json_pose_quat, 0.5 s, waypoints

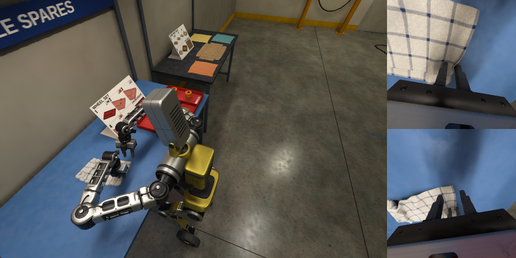R 391 35 68, -4 22 -98, -97 -26 -2, 40. L 375 155 16, 0 0 -100, -97 -26 0, 20. Base. Camera -219 475 1005, 25 -63 -74, -93 -37 0
{"right": {"position": [0.391, 0.035, 0.068], "rotation": [0.074, -0.789, 0.604, 0.083], "gripper": 0.040}, "left": {"position": [0.375, 0.155, 0.016], "rotation": [0.001, -0.794, 0.607, 0.000], "gripper": 0.020}, "base": [0.000, 0.000, 0.000]}

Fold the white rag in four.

{"left": {"position": [0.380, 0.156, 0.016], "rotation": [0.001, -0.795, 0.607, 0.000], "gripper": 0.014}}
